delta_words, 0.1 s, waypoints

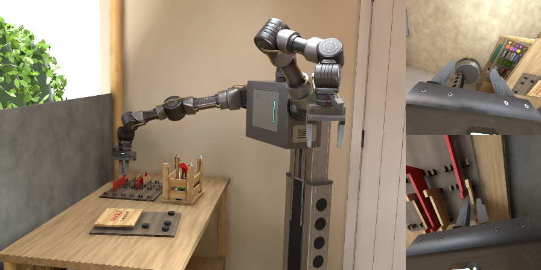R -395 563 2315, -4 98 -20, -98 0 19, 16. L 379 236 1418, 1 100 0, -100 1 7, 80. Base. Camera 618, 0 15 99, 100 -2 0

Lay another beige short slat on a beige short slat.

R left 1 down 1 ccw 1 L right 0 tipaway 0
